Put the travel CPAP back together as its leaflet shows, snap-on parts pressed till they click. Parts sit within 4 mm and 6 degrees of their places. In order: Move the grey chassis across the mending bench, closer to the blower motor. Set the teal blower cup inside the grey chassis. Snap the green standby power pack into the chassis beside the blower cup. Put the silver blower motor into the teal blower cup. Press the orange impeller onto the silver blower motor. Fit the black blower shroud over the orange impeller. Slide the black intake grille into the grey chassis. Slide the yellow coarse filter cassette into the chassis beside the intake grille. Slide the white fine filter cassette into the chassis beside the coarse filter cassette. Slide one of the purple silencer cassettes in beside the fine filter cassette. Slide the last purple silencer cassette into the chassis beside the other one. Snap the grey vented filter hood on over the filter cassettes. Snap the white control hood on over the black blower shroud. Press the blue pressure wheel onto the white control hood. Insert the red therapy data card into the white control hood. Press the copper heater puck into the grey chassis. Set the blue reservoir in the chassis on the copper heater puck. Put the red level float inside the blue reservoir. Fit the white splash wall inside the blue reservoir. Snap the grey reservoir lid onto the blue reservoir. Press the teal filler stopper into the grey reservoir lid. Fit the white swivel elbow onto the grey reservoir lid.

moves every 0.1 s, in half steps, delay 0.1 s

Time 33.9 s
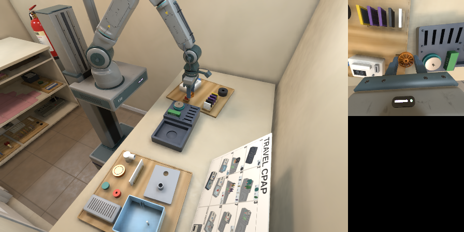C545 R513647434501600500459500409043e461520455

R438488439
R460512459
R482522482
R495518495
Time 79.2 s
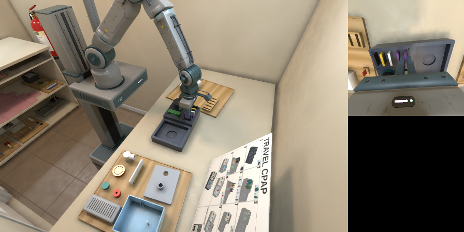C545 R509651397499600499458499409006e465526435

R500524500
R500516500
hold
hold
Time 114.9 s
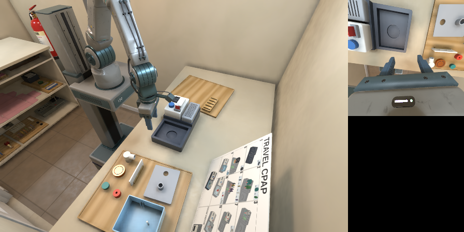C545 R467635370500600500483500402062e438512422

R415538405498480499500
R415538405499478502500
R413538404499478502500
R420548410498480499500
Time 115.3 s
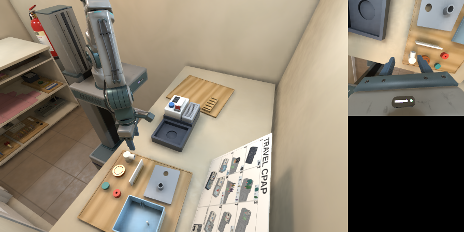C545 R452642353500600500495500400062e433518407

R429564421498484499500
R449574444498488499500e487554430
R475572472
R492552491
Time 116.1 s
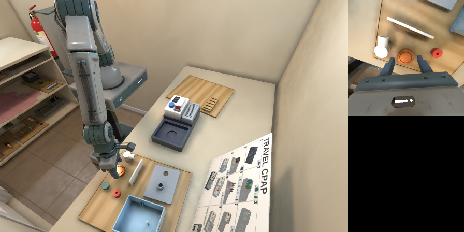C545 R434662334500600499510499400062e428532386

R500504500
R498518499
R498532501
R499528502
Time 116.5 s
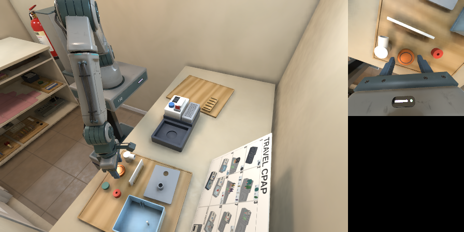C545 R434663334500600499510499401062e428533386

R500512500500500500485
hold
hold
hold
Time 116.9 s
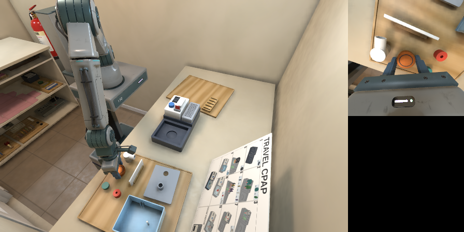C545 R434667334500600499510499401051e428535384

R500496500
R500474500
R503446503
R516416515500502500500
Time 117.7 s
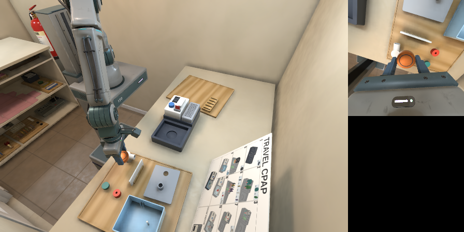C545 R440649340500600499504499400051e430523397

R600480587502528501500
R598480586500528500500e552484571
R598482586500526500500
R598482586500526500500
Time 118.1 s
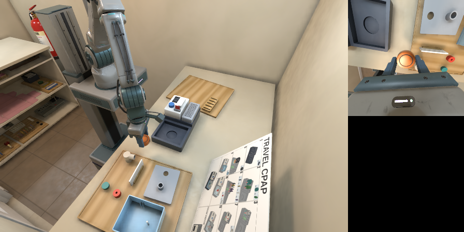C545 R463644359500600499482499402051e440519411

R599484584502528501500
R597494584502528501500
R590514578500526500500
R562556553500518500500
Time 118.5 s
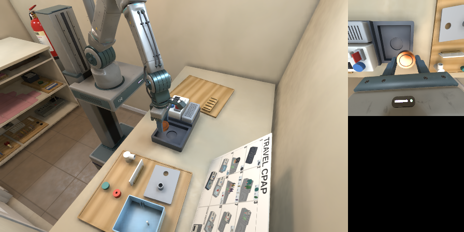C545 R481642374500600499466499406051e449518424

R528594525
R507600504
R498576499
R498542501
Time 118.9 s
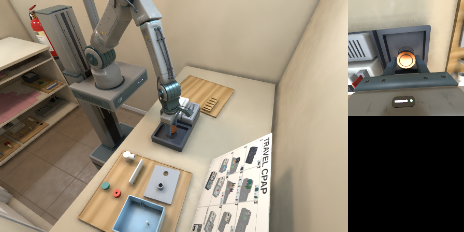C545 R489659381499600500459499409051e460526422

R500522500
R500508500
hold
hold
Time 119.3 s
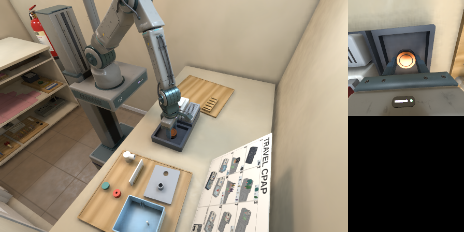C545 R489663381500600499459499409051e462530419

hold
hold
R501500498500500500490
hold
R501502498
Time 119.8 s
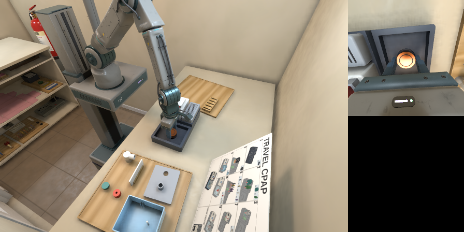C545 R489663381500600499459499409051e462530419

hold
R500508500
R500512500
R500512500
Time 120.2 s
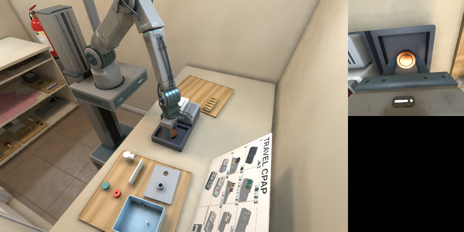C545 R489664381500600499459499409050e463530419

R500510500501500498500
R500516500
R500522500
R500530500
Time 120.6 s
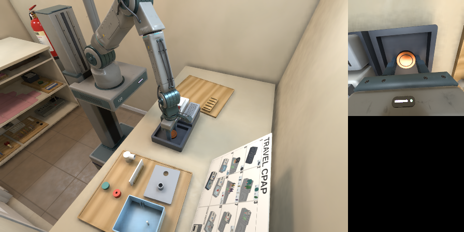C545 R489666381501600500459500409050e463531417

R500536500500500500500
R500538500
R500536500
R500520500
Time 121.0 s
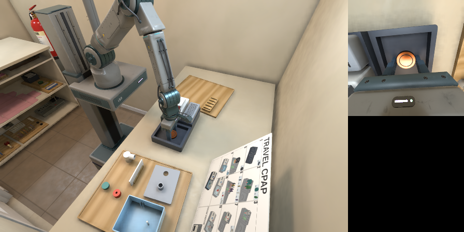C545 R489666381501600499458499409050e464532417

R500504500
R500500500
hold
hold
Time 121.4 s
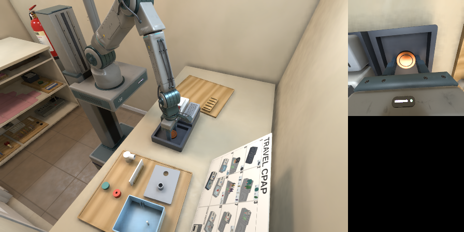C545 R489666381501600499458499409050e463532418

R498500499502500501512
hold
hold
hold
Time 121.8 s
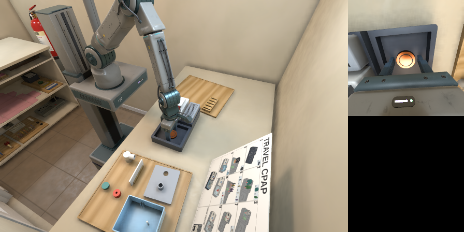C545 R489666381500600499458499409062e463532417

R500496500
R502474501
R501444498e483466530
R496412491
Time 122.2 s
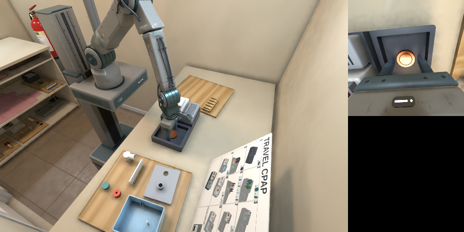C545 R489665381500600499458500409062e463530418

R488398476500502500500
R476422447500522500500
R464460421500542500460
R455492396500554500460
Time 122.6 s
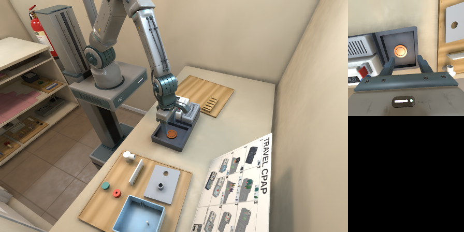C545 R487647376501600499454499411062e455521424

R448502383500558500474
R443504378500558500500
R445504378500558500500
R446504376500558500500
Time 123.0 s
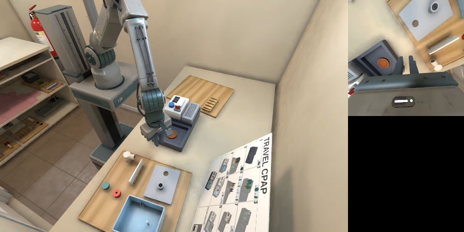C545 R476646354500600499423500436015e454526413

R444504376500558500500e502552434
R443504378500556500500e500558434
R445504378500556500500
R445502378500558500500
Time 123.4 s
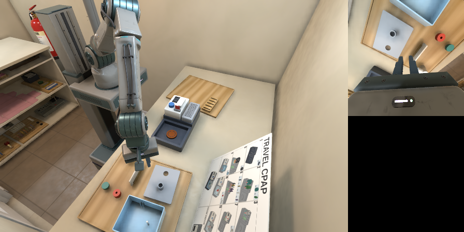C545 R465646329500600499404500471015e454536400

R443502378500558500500
R445504380498556499500
R447506387498552499500
R462514416498538499500
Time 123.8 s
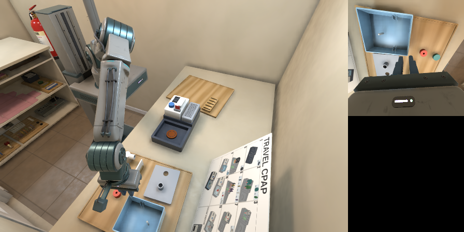C545 R452647302500600499401500516015e450551384

R478522452501522498500
R495516482
R499506496498502499500
hold
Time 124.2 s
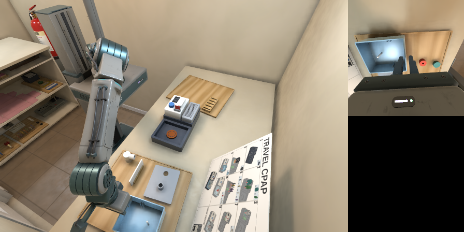C545 R448650293500600500405500530015e445562375

hold
R500500500500500500500
R500510500
R502530501
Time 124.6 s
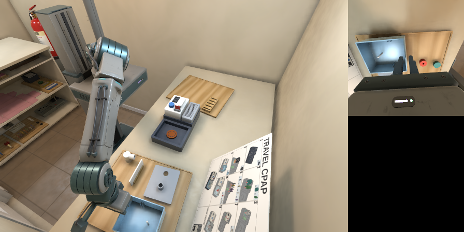C545 R448650293500600499405500530015e445561376

R502546499
R502552499
R502538501499500502500
R502520501
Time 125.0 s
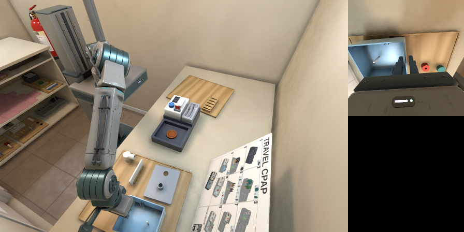C545 R449659293500600499405500530015e445566374

R502504501500500500485
hold
hold
hold
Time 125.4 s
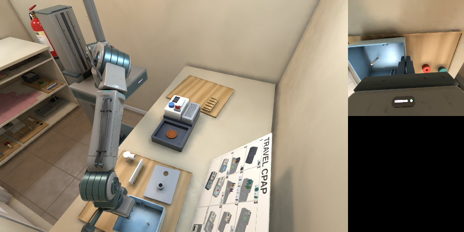C545 R449660293499600499405500530002e446567374

R500484500
R500456500
R507434510500492500500e509460521
R519432528500480500500
R530450542500462500500
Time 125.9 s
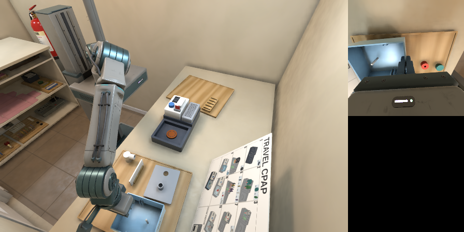C545 R449653293499600499404500529002e446563376

R532474549500446500500
R535492552500436500500
R540500557500434500500
R543498562500434500500
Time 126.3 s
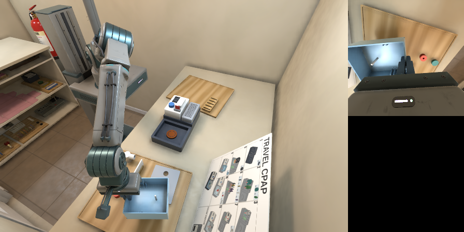C545 R455647302499600499400499495002e449552383

R542498564500434500500
R544498565500432500500
R544500565500432500500
R544498565500432500500
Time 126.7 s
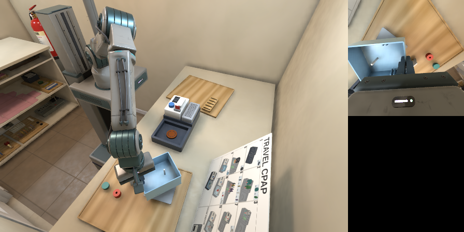C545 R464647315499600499413499450002e452544390

R542498564500434500500
R542498564502434501500e506472531
R542500564502434499500e506476531
R542498564502434499500e502476528
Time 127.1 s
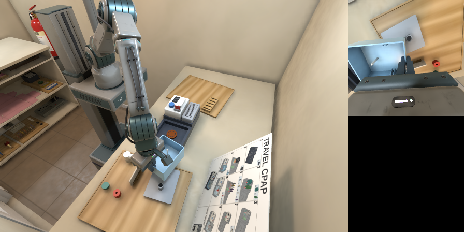C545 R472647326499600498441498419002e452537397

R542498564500434500500
R543498562500434500500
R544500565500432500500
R542500564502432499500
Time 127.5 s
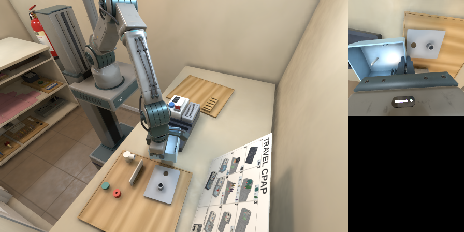C545 R480647339499600499484499401002e453532403

R542498564502434499500
R542498564502434501500
R542498564500434500500
R542498564500434500500
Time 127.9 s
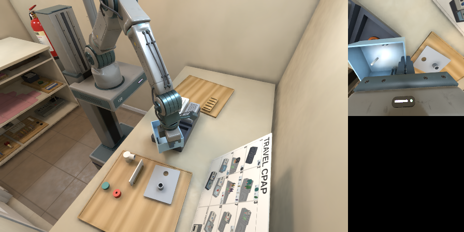C545 R490647353499600500537500407002e453529407

R540500563500434500500
R541500562500434500500
R541498560501434498500
R534504549502444499500
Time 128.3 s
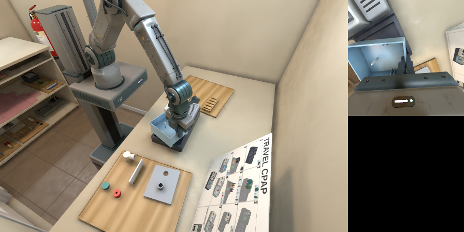C545 R499647366499600499575500434002e453527410

R523516536502464501500
R513524520502482501500
R505520510500494500500
R500510500
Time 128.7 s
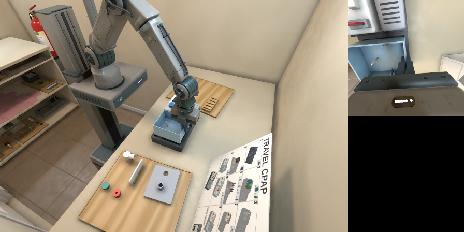C545 R504649373500600500590500457002e455528411

hold
R500500500
hold
hold
